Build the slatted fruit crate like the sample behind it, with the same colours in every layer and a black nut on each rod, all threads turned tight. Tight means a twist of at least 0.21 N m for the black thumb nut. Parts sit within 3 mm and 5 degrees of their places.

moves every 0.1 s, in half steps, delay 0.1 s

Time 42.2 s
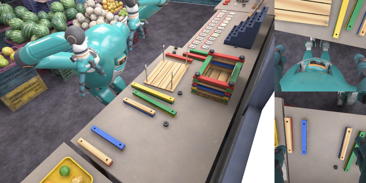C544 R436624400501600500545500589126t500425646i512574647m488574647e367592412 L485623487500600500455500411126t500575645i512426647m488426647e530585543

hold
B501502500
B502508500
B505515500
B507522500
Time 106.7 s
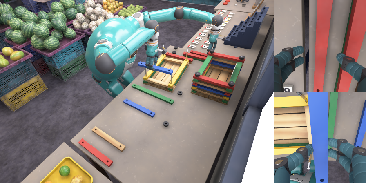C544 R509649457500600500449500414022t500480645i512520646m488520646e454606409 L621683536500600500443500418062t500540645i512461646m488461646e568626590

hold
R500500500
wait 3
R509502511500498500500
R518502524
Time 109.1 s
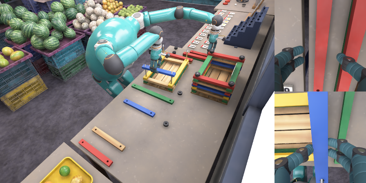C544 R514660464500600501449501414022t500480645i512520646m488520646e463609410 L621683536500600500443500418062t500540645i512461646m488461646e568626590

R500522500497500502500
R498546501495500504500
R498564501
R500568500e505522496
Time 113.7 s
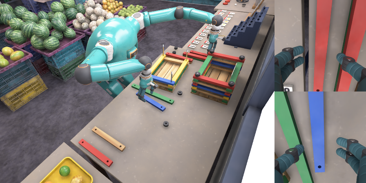C544 R497683432500600500431500428062t500460645i512539647m488539647e429615404 L621683536500600500443500418062t500540645i512461646m488461646e568626590

R506542498t500512500
R503526498t500512500i500488500m500488500
R500512500t500512500i500488500m500488500
R500504500t500503499i500498499m500497499
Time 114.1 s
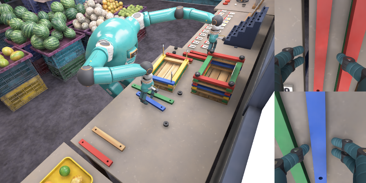C544 R498691431500600500430500428039t500472646i512528647m488528647e431617403 L621683536500600500443500418062t500540645i512461646m488461646e568626590

Rt500512496i500491497m500491497
Rt500522491i500483494m500483494
Rt500528487i500478492m500478492
Rt500525489
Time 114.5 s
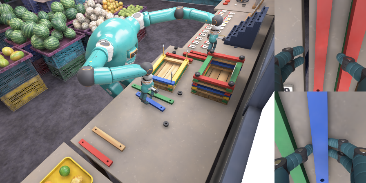C544 R498692431500600500430500428023t500480644i512520645m488520645e431617403 L621683536500600500443500418062t500540645i512461646m488461646e568626590

hold
Ri500480493
hold
R500496500
R500478500
R501456502
R508432514
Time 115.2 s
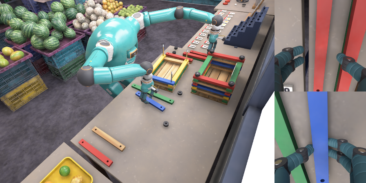C544 R498690431500600500430500428022t500481644i512520646m488520645e431617403 L621683536500600500443500418062t500540645i512461646m488461646e568626590

R515414526500498500500
R523410540
R529412548500496500500
R530412552500496500500
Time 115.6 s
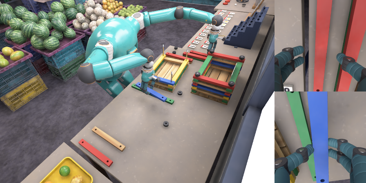C544 R501673437500600500431500427022t500481644i512520646m488520645e434613404 L621683536500600500443500418062t500540645i512461646m488461646e568626590

R531414554500496500500e563472512
R535424559500496500500e569468518
R538438566500494500500e575470523
R544464580500494500500
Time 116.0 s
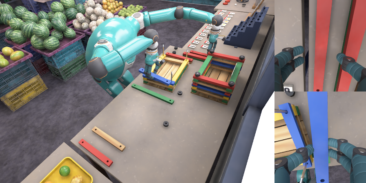C544 R508654449500600500434500425022t500481644i512520646m488520645e448608407 L621682536500600500443500418062t500540645i512461646m488461646e568626590

R548486589500494500500
R551498592500492500500
R552500591500492500500e592486551
R552500591500492500500
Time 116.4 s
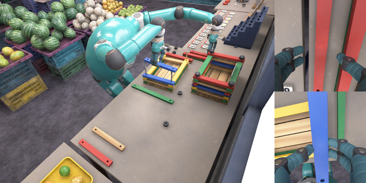C544 R518649468500600499438499422022t500481644i512520646m488520645e468604414 L621683536500600500443500418062t500540645i512461646m488461646e568626590

R552500594502492499500
R551502592502494499500
R551500592502494499500
R551500592500492500500e565490578
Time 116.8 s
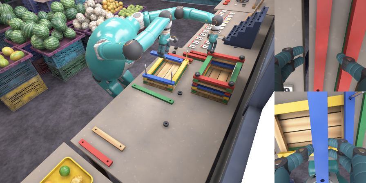C544 R530649488500600500442499418022t500481644i512520646m488520645e487602428 L621683536500600500443500418062t500540645i512461646m488461646e568626590

R549500591500492500500
R546500583500494497500
R540500572500494497500
R529500551
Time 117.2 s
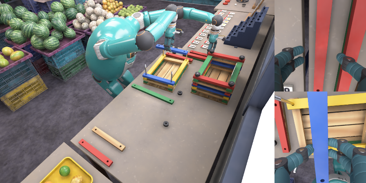C544 R540649508499600499447499415022t500481644i512520646m488520645e500601446 L621683536500600500443500418062t500540645i512461646m488461646e568626590

R517500532502498499500
R508500514
hold
R500498500
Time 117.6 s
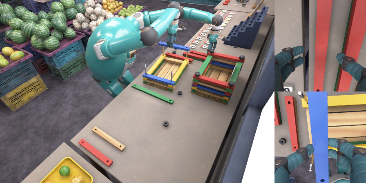C544 R545649516500600500448500414022t500481644i512520646m488520645e504601454 L621683536500600500443500418062t500540645i512461646m488461646e568626590

hold
R500500500
hold
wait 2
R506500511
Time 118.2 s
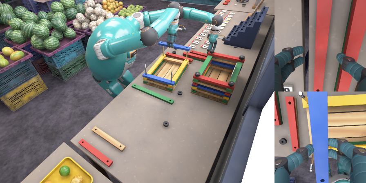C544 R545649516500600500448500414022t500481644i512520646m488520645e504601454 L621683536500600500443500418062t500540645i512461646m488461646e568626590

R511502524i500479492
R515504529500500497500
R514506527
R509508518
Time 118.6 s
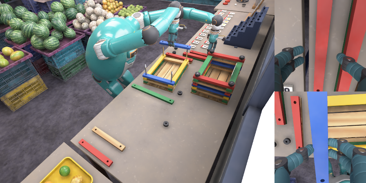C544 R547650521501600500448501414022t500481644i512520646m488520645e506602458 L621683536500600500443500418062t500540645i512461646m488461646e568626590

R505510509
R502510503
R501512502
R498514501
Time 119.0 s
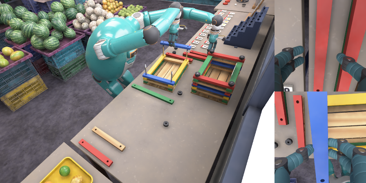C544 R548652523501600500448501414022t500481644i512520646m488520645e507603460 L621683536500600500443500418062t500540645i512461646m488461646e568626590

R498516501
R500520500
R499526498
R499526498
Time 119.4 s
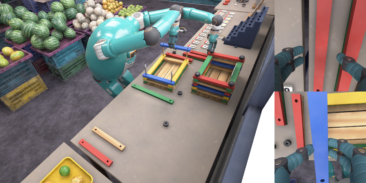C544 R548656523501600500448501414022t500481644i512520646m488520645e508605460 L621683536500600500443500418062t500540645i512461646m488461646e568626590

R500520500
R500510500
hold
hold
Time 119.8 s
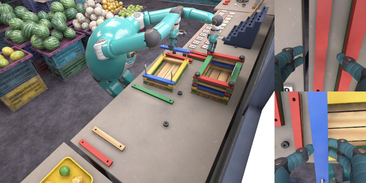C544 R548660523501600500448501414022t500481644i512520646m488520645e508607459 L621683536500600500443500418062t500540645i512461646m488461646e568626590

R500524500497500502500
R501550502494500502500
R501566502495500504500
R500568500498500501500
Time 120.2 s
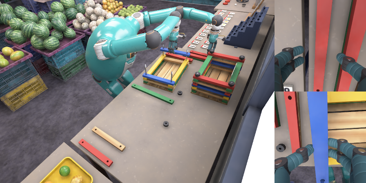C544 R548667523500600498448498414022t500481644i512520646m488520645e509609460 L621683536500600500443500418062t500540645i512461646m488461646e568626590

R500554500e503518498
R499534498e503508500
R500514500e502508499
R500502500
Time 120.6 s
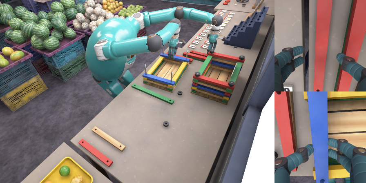C544 R548677523499600497448497414022t500481644i512520646m488520645e511614460 L621682536500600500443500418062t500540645i512461646m488461646e568626590

hold
hold
Rt500518493i500484494m500485495 L501522502t500496500i500504500m500504500
R500500500t500506498i500494499m500495499 L501544502500502500500t500488500i500512500m500512500
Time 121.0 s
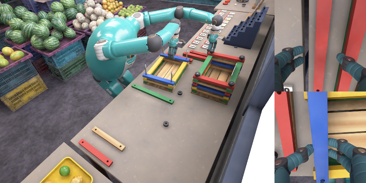C544 R548677523500600497448498414022t500481644i512520646m488520645e511615460 L621683536500600500443500418062t500540645i512461646m488461646e568626590

R500498500t500499500i500501500m500501500 L503542500t500488500i500512500m500512500
R500494500t500498500i500502500m500502500 L502526499500502500500t500488500i500512500m500512500
R499474498t500497500i500503500m500503500 L500512500t500488500i500512500m500512500
R494454489t500497500i500504500m500504500 Lt500497500i500502500m500502500
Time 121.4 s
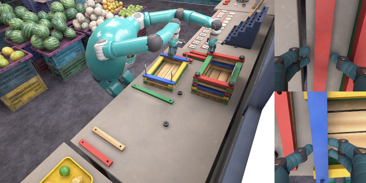C544 R548676523499600497448497414027t500478644i512522646m488522646e511614460 L621691536500600500442500419035t500527646i512474647m488474647e568630589

R472458461t500487500i500512500m500512500 Lt500488497i500509498m500509498
R452474434t500484501i500515501m500515501 L500500500t500478491i500517494m500517494
R441490417 Lt500472487i500523492m500523492
R439500413501502502500i500508500
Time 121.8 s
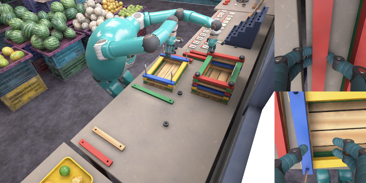C544 R541668512500600498448498414052t500465645i512534647m488534646e506610451 L621691536500600500442500419022t500519645i512480646m488480646e568630590

R439502413t500497500m500503500 Lt500475488i500520492m500520492
R439502413m500502500e435496419 Lt500476489i500519493m500519493
R439502413498502501500e428494422 Lt500477490i500518493m500518493
R439504413e422496428 L500496500t500478490
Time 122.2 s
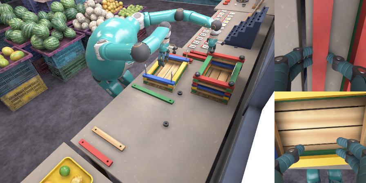C544 R528669493500600498447498415061t500461645i512539647m488538647e493609431 L621691536500600500442500419022t500519645i512480646m488480646e568630590

R439502413 L500478500t500479491i500518494m500518494
R439502413501502502500 L499456498i500517494m500517494
R439502413 L494426492500504500500
R439502413 L487406487500510500500
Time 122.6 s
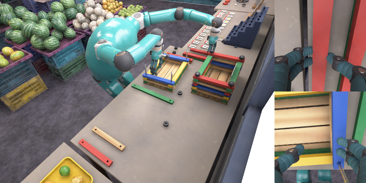C544 R514669474500600498446499416061t500460645i512539646m488539647e474610416 L621684536500600500442500419022t500519645i512480646m488480646e568628590

R440502415 L477398477500518500500t500480491
R440502415 L467404467501522502500
R439504413500502500500 L462406461501526502500
R439508413 L461406462500526500500
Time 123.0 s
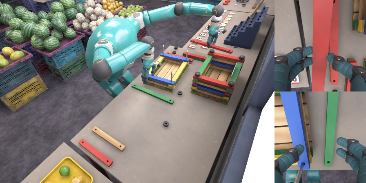C544 R501670455500600498446499416061t500460645i512539646m488539647e449611406 L615663530500600500431500428022t500519645i512480646m488480646e567618587

R439510413 L460408460500528500500
R440512415 L456416456501532502500
R440514415501502502500 L446436446501538502500
R439514413 L437458438500542500500e486466468
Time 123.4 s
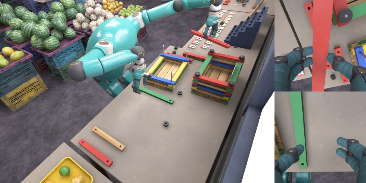C544 R487672436500600499445499416061t500460645i512539646m488539647e422611406 L605644521500600500416500446022t500519645i512480646m488480646e565609580

R439514413 L433478436500546500500e485468471
R440514415e422498532 L432492434500548500500e488482469
R440514415500502500500 L429502431500550503500e491496462
R441514414 L429502431500550503500
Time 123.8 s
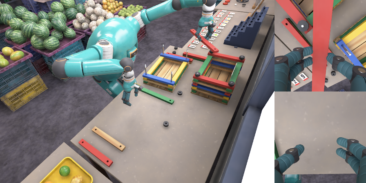C544 R474676417500600500444500417061t500460645i512539646m488539647e402610413 L590639507501600500402501479022t500519645i512480646m488480646e562604573

R439516413 L429500431500548500500
R437514415 L429500431500548500500
R437514415 L429514431498550501500
R440514415500502500500e478504514 L430526432498548501500
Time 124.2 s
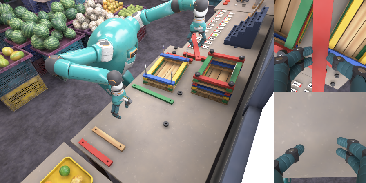C544 R460679398500600500444500417061t500460645i512539646m488539647e391609419 L574640492500600500401500517022t500519645i512480646m488480646e559603563

R440514415 L437536440500544500500
R440514415 L444536447500538500500
R444512424498500501500 L461528462500528500500
R453510433 L477518477498518501500
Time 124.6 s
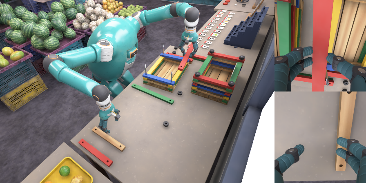C544 R447682379501600501443501418061t500460645i512539646m488539647e387609422 L561647479500600500412500547022t500519645i512480646m488480646e556606553

R466508453 L490508490
R480506470498502501500e502508496 L498502497
R491502485
hold
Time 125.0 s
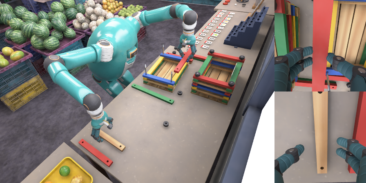C544 R440684370500600500442500418061t500460645i512539646m488539647e388610421 L559649477500600499414500551022t500519645i512480646m488480646e555608550

hold
hold
L488500507
L473502514
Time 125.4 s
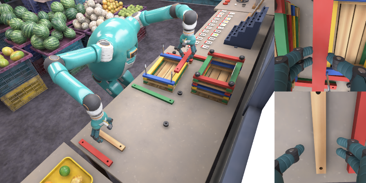C544 R440683370500600500442500418061t500460645i512539646m488539647e388610421 L559649477500600499414500551022t500519645i512480646m488480646e555608550

L468504514
L471504515500498500500
L480506510
L489506506
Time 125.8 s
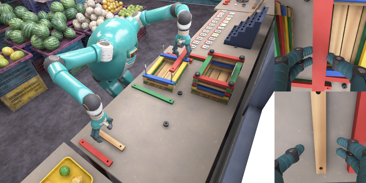C544 R440683370500600500442500418061t500460645i512539646m488539647e388610421 L552650480500600499414501551022t500519645i512480646m488480646e557608554

L496508501
L500508500
L500512500
L500518500e502504503
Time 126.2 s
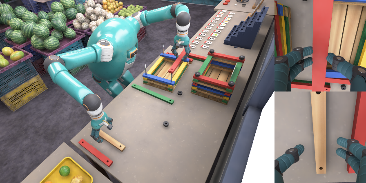C544 R440683370500600500442500418061t500460645i512539646m488539647e388610421 L552652481500600499414500551022t500519645i512480646m488480646e557609554

L500522500e502502503
L500524500
L500524500
L501522502
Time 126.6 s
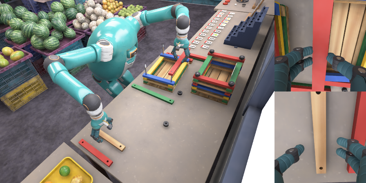C544 R440683370500600500442500418061t500460645i512539646m488539647e388609421 L552657481500600499414500550022t500519645i512480646m488480646e558610555

L500510500
hold
hold
hold
L500520500499500498500
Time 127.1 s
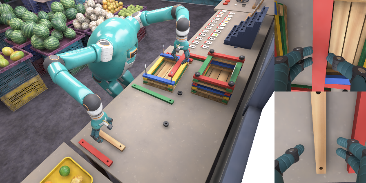C544 R440683370500600500442500418061t500460645i512539646m488539647e388610421 L552659481500600499414501550022t500519645i512480646m488480646e558611555

L498540501496500495500t500481492
L498552501
L500554500
L500544500
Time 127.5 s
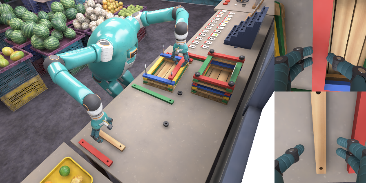C544 R440683370500600500442500418061t500460645i512539646m488539647e388610421 L552666481502600498414503550022t500519645i512480646m488480646e560615556

L500528500
L500512500
hold
hold
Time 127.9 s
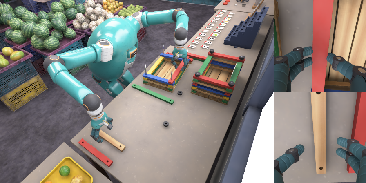C544 R440683370500600500442500418061t500460645i512539646m488539647e388609421 L552673481502600498414503550022t500519645i512480646m488480646e561618556

Lt500485495i500513496m500513496
L500500500t500495499i500505499m500505499
Lt500501500i500499500m500499500
L500494500t500502500i500498500m500498500
L501472502t500503500i500497500m500497500
L508450507500494500500t500503500i500496500m500496500
L527442525500478500500t500512500i500488500m500488500
